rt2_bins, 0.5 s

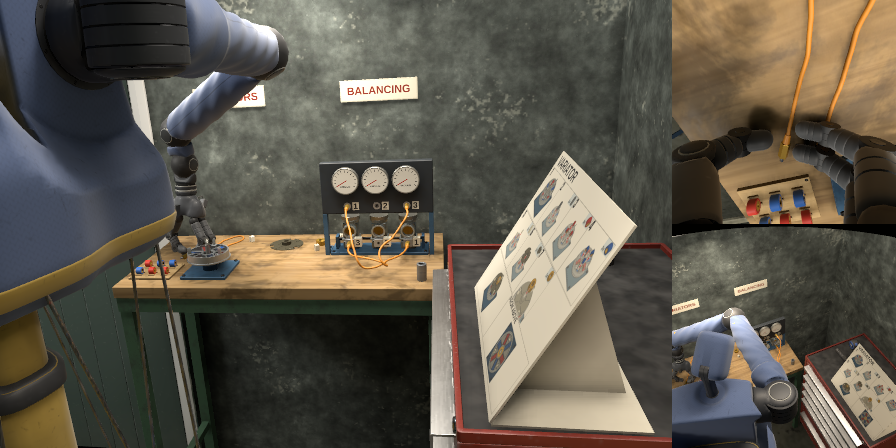R 670 303 4, -12 0 -99, -2 -100 1, 24, tips 0 -24 159, 15 22 160, -15 22 160. Base. Camera -548 -873 579, 83 47 -30, 47 -88 -7

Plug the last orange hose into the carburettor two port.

0 128 127 127 128 128 128 235 128 133 128 128 123 127 128 123 127 128 128 128
